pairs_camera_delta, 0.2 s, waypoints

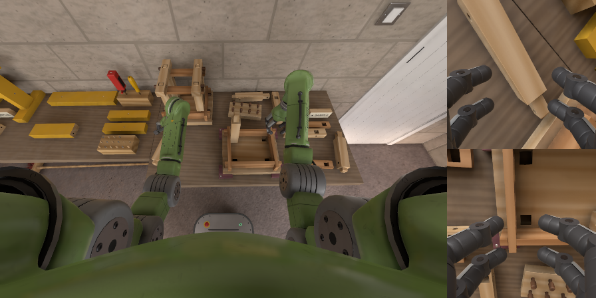R 239 -92 741, 0 46 89, -100 2 -2, 32, tips 18 -24 147, 18 24 146, -18 24 147, -18 -24 147. L -291 -74 836, -46 32 83, -62 -79 -4, 57, tips 19 36 146, 18 -36 146, -18 -36 146, -18 36 146. Base. Head 0 63. Camera 819, 0 -45 -89

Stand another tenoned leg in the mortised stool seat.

R: position x=+0 y=+0 z=+0 grip=-1 thumb thumb_x=+0 thumb_y=+0 thumb_z=+0 index index_x=+0 index_y=+0 index_z=+1 middle middle_x=+0 middle_y=+0 middle_z=+0 ring ring_x=+0 ring_y=+0 ring_z=+0 | L: position x=-12 y=-1 z=+2 rotation rx=-1.6 ry=+2.6 rz=-14.8 grip=+1 thumb thumb_x=+0 thumb_y=+0 thumb_z=+0 index index_x=+0 index_y=+0 index_z=+0 middle middle_x=+0 middle_y=+0 middle_z=+0 ring ring_x=+0 ring_y=+0 ring_z=+0 | base forward=+0 left=+0 turn_left=+0.0
